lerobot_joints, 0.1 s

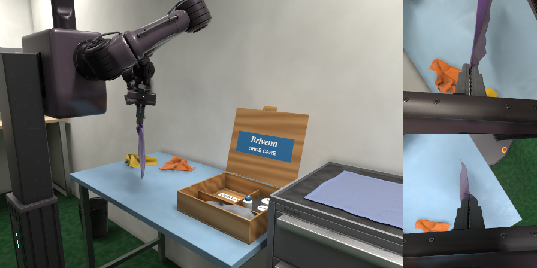R joints 123 32 -110 136 -60 20 138, 295 -53 329, -7 13 -99, -84 52 13, 2. L joints 91 53 -87 119 -76 6 31, 429 118 314, 6 -30 -95, -79 57 -22, 2. Torso joints 861. Base. Camera -363 -1035 523, 71 68 -21, 69 -72 0
{"right_j1.pos": 122.7, "right_j2.pos": 31.7, "right_j3.pos": -109.8, "right_j4.pos": 136.3, "right_j5.pos": -60.2, "right_j6.pos": 19.6, "right_j7.pos": 138.0, "right_grip.pos": 2, "left_j1.pos": 91.5, "left_j2.pos": 52.6, "left_j3.pos": -86.7, "left_j4.pos": 119.0, "left_j5.pos": -76.2, "left_j6.pos": 6.4, "left_j7.pos": 30.6, "left_grip.pos": 2, "t1.pos": 861.2, "forward.pos": 0.0, "left.pos": 0.0, "turn_left.pos": 0.0}

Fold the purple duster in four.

{"right_j1.pos": 121.0, "right_j2.pos": 29.1, "right_j3.pos": -109.0, "right_j4.pos": 136.5, "right_j5.pos": -59.4, "right_j6.pos": 19.9, "right_j7.pos": 140.1, "right_grip.pos": 0, "left_j1.pos": 95.8, "left_j2.pos": 50.8, "left_j3.pos": -91.4, "left_j4.pos": 119.8, "left_j5.pos": -73.3, "left_j6.pos": 5.0, "left_j7.pos": 25.5, "left_grip.pos": 0, "t1.pos": 861.2, "forward.pos": -0.1, "left.pos": 0.0, "turn_left.pos": 0.0}
